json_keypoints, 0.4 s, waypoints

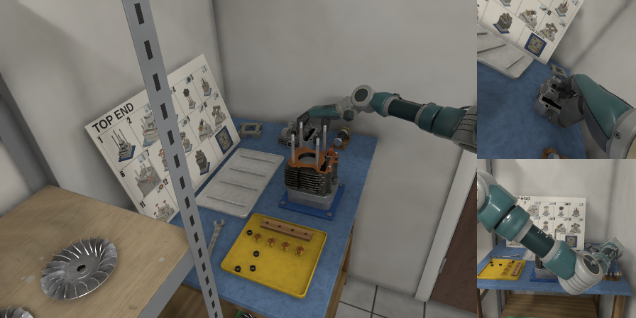R 518 -584 839, 36 7 -93, 93 -9 36, 44, tips 15 21 124, 21 82 125, 4 79 125, -13 81 122, -27 83 109. Base. Camera 253 384 1443, 41 -72 -57, -90 -43 -10
{"arm": {"points": [474.6, -591.5, 950.2, 488.1, -580.8, 827.2, 547.7, -586.4, 849.9], "thumb": [15.5, 21.1, 124.3], "index": [20.7, 81.6, 125.2], "middle": [4.2, 78.6, 125.4], "ring": [-12.7, 81.1, 122.1], "little": [-27.3, 82.8, 109.0]}, "base": [0.0, 0.0, 0.000]}

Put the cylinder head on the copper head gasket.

{"arm": {"points": [474.5, -591.0, 953.5, 498.6, -581.2, 834.6, 537.1, -584.8, 849.2], "thumb": [18.6, 59.7, 109.5], "index": [20.7, 60.0, 121.2], "middle": [4.2, 66.3, 122.2], "ring": [-12.7, 75.0, 120.9], "little": [-27.2, 78.9, 109.4]}, "base": [0.0, 0.3, 0.000]}
